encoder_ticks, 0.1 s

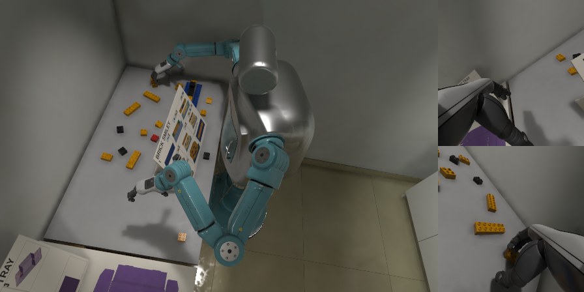R joints -10 60 8 84 73 -42 -18, 413 -550 55, 0 0 -100, 100 5 0, 52, tips 15 13 124, 21 80 126, 4 80 125. L joints 50 52 -42 130 41 -93 55, 463 233 243, 0 0 -100, -100 0 0, 96, tips 15 12 123, 21 -106 124, 4 -106 125. Torso joints 314. Base. Camera 368 666 1232, -16 -53 -83, -99 12 11
1940,2725,2142,3006,2877,1566,1838,52,15,13,124,21,80,126,4,80,125,2617,2642,1568,3525,2515,992,2678,96,15,12,123,21,-106,124,4,-106,125,314,0,0,2048

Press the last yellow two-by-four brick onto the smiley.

2139,2714,2051,2840,2968,1496,1641,52,15,13,124,21,80,126,4,80,125,2615,2642,1568,3524,2514,995,2678,96,15,12,123,21,-106,124,4,-106,125,314,0,0,2048
